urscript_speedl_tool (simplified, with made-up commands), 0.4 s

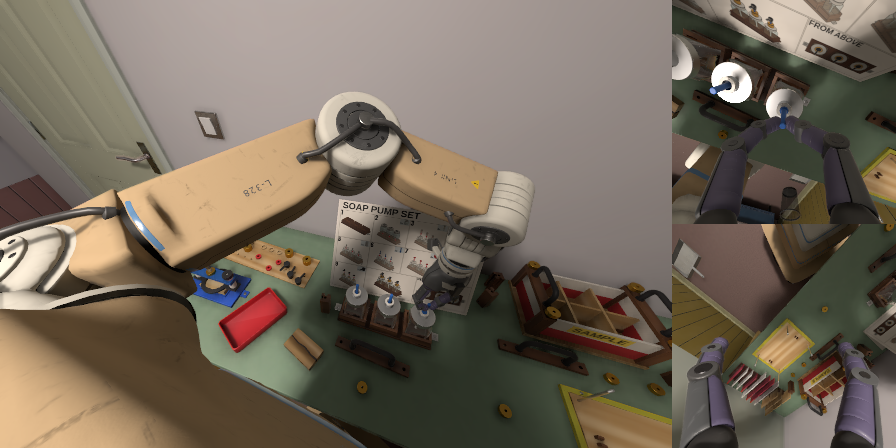R 406 267 -70, 0 100 0, -38 0 92, 126, tips 0 -74 146, 0 74 147. L 211 479 253, -3 100 0, 99 3 14, 1, tips 0 8 145, 0 -9 146. Base. Head 38 42. Camera 623, 0 67 74, 100 0 0

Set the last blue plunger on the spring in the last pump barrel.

right: speedl(in_tool([0.000, 0.000, 0.000, 0.00, 0.00, 0.00]), a=5)
right: rq_move(0)
right: set_thumb([0.000, 0.000, 0.000])
right: set_index([0.000, 0.000, 0.000])
left: speedl(in_tool([0.005, 0.001, 0.024, 0.00, 0.00, 0.00]), a=5)
left: rq_move(255)
left: set_thumb([0.000, -0.013, -0.006])
left: set_index([0.000, 0.018, -0.014])
set_base([0.000, 0.000, 0.000])
set_head([0.00, 0.00])
